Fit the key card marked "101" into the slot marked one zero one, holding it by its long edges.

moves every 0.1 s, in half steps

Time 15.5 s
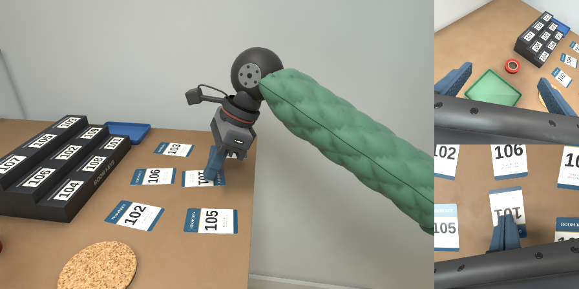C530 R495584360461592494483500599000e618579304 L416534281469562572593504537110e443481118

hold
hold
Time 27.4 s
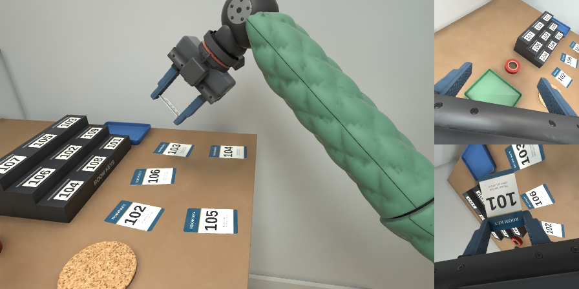C530 R474552370431572509565567463053e592575291 L416534281469562572593504537110e443481117

R459484513479526521500e481492511
R461486515477524520500e487494515
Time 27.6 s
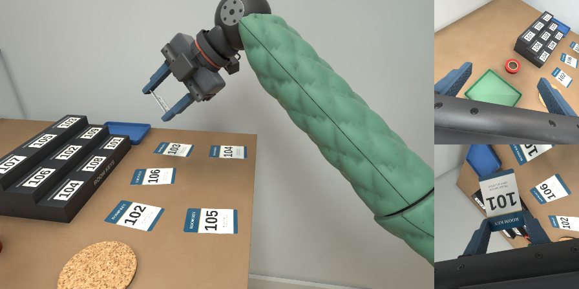C530 R469550372427567510555567451053e591574292 L416534281469562572593504537110e443480117

R461486513477524520500e483492513
R461486513477522518500e485492515
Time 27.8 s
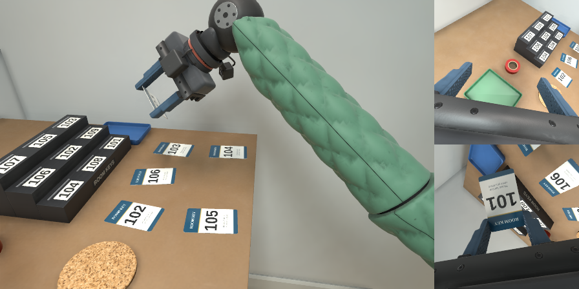C530 R464549373423563510546566441053e590574293 L416534281469562572593504537110e443481117

R461490513475520518500e474490500
R461490513475520520500e474490500
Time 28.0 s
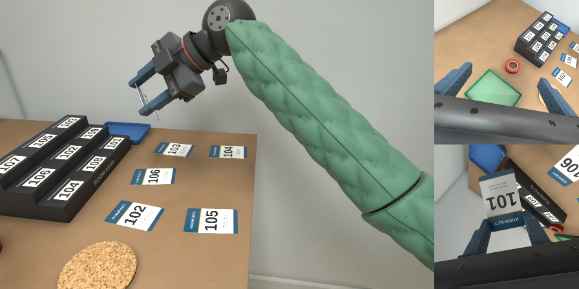C530 R459548375419558510536562431053e588573294 L416534281469562572593504537110e443481117

R461490511473520520500e480490507
R465492514473520518500e487492515
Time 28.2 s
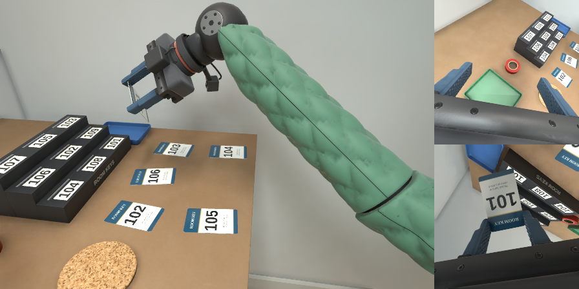C530 R455548376416554511527557422053e586572294 L416534281469562572593504537110e443481117

R465494512473520518500e485490513
R465496512471518516500e474488500
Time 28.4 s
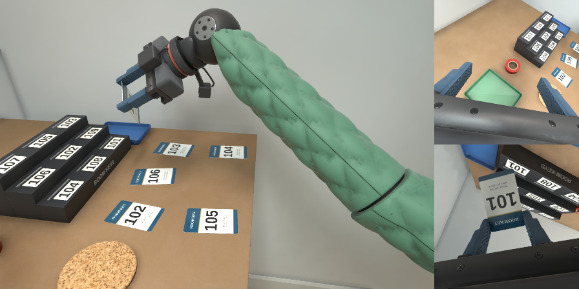C530 R451548378414549511517550415053e585572295 L416534281469562572593504537110e443480117

R467496510471516516500e478490507
R467498510471518516500e481490511
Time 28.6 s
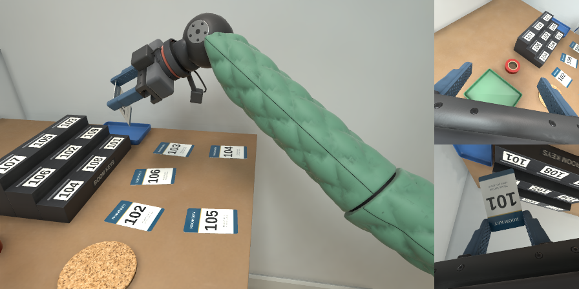C530 R447548379412546512509540409053e583571295 L416534281469562572593504537110e443480117

R469502512469518514500e489492517
R471502510467516514500e479490511
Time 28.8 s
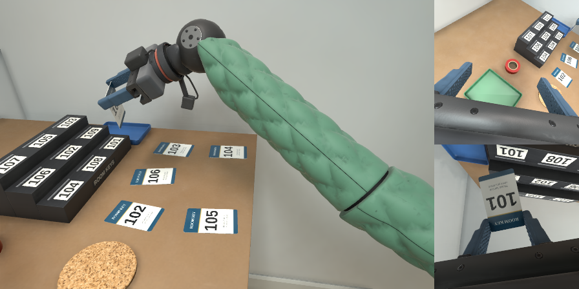C530 R443548380410543512501529404053e582570296 L416534281469562572593504537110e443480117

R473504508467514514500e476488502
R474504506469514512500e481490509
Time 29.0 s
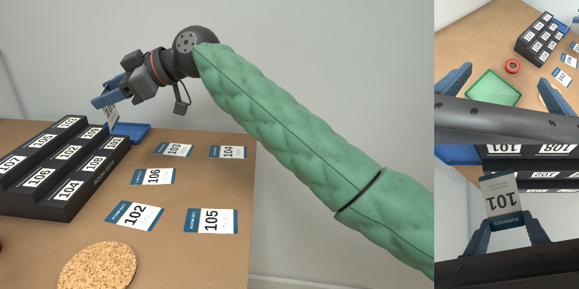C530 R440549381409540512495517402053e580569296 L416534281469562572593504537110e443481117

R480506505471514508500e483490509
R486510503476512506500e487492509
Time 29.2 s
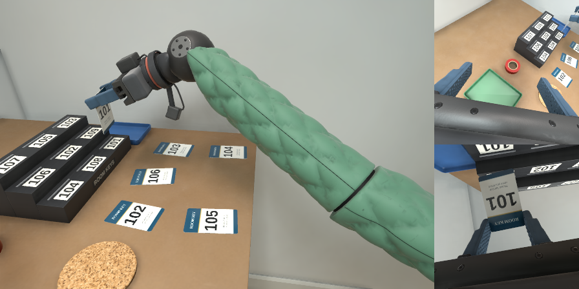C530 R437550381408538512489506401053e579569297 L416534281469562572593504537110e443481117

R488508501484508505500e493494516
R492506503492504501500e497494520
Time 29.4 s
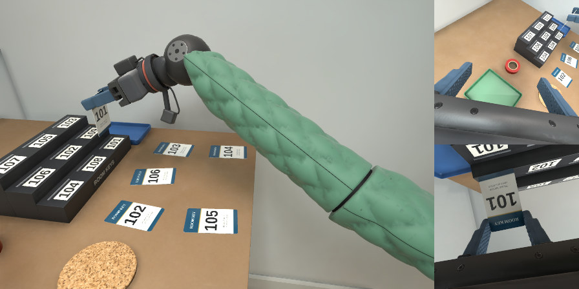C530 R436552381408538512487501401053e579569298 L416534281469562572593504537110e443480117

R496502502496502500500e495494516
hold
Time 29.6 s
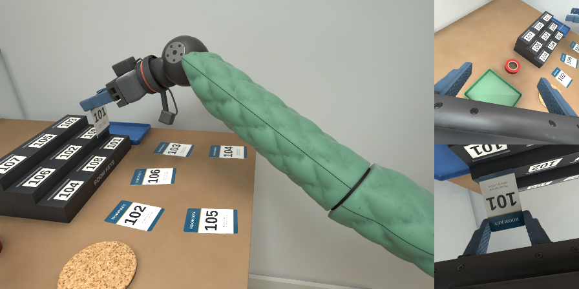C530 R435552382408538512486500401053e579568299 L416534281469562572593504537110e443480117

hold
hold
hold
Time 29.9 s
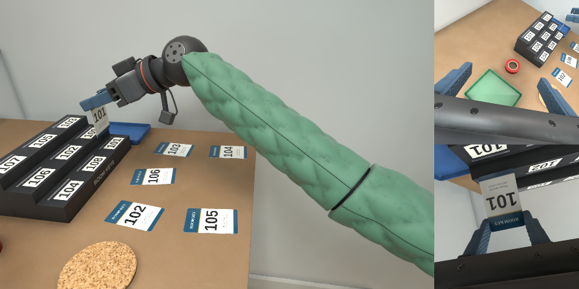C530 R435552382408538513486500401053e580568299 L416534281469562572593504537110e443480117

R502514502
R502528504498500502500
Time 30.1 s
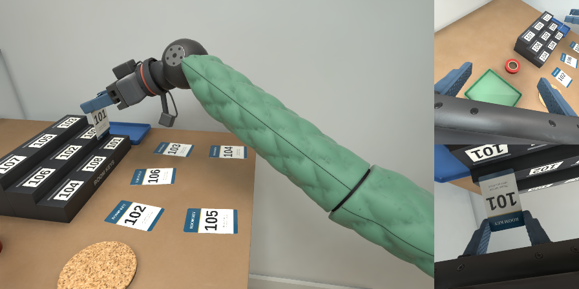C530 R435554382408538512486499401053e580569299 L416534281469562572593504537110e443480117

R502524502
R502514500
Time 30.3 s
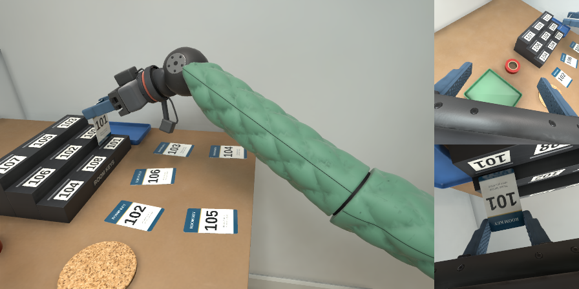C530 R435557382408538512486499401053e580569299 L416534281469562572593504537110e443480117

R502504500
hold
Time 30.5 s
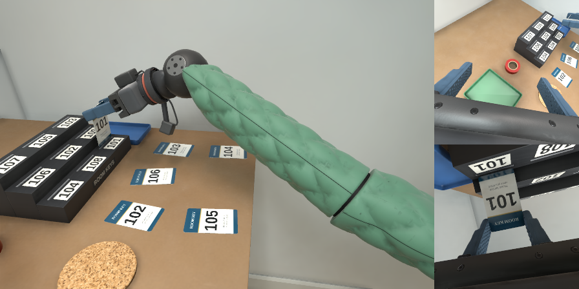C530 R435558382408538512486499401053e580569299 L416534281469562572593504537110e443480117

hold
R504500500
R504504500
